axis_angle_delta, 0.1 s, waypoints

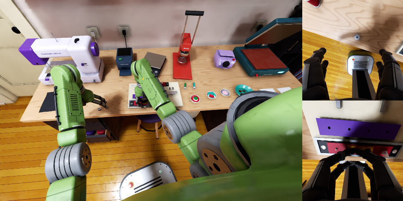R 492 -141 41, -13 3 -99, -24 -97 0, 11, tips 18 -14 147, 18 14 147, -18 13 146, -18 -14 146. L 535 146 95, 0 0 -100, 0 -100 0, 126, tips 18 74 147, 18 -74 147, -18 -74 147, -18 74 147. Camera 99 -26 693, 51 -21 -84, -37 -93 0

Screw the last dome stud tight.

right position: 0.1 0.1 0.0; rotation: 0.00 0.01 -1.00 9.4; gripper: 0.0; thumb: 0.0 0.2 0.0; index: 0.0 -0.4 -0.2; middle: 0.0 -0.2 -0.1; ring: 0.0 0.2 -0.1
left position: 0.0 -0.1 0.0
